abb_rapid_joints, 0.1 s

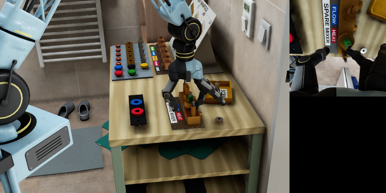R joints 18 34 -4 115 5 31 25, 613 -211 72, 2 0 -100, 64 -77 1, 51, tips 0 -38 176, 30 124 157, 0 36 178, -30 124 157. Torso joints 486. Camera -374 -780 724, 70 53 -47, 58 -82 -6
MoveAbsJ [17.7,33.6,-4.2,114.9,5.3,30.9,24.6], vmax, fine, tool0;
g_MoveTo 50.5;
Set_thumb [0.0,-37.8,175.7];
Set_index [30.3,124.3,157.4];
Set_middle [0.0,36.0,177.8];
Set_ring [-30.3,124.3,156.9];
Set_torso [485.9];

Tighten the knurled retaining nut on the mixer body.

MoveAbsJ [17.0,35.7,-4.5,110.7,5.3,33.5,25.5], vmax, fine, tool0;
g_MoveTo 48.9;
Set_thumb [0.0,-38.0,175.5];
Set_index [30.3,124.0,157.2];
Set_middle [0.0,35.1,177.8];
Set_ring [-30.3,123.6,157.7];
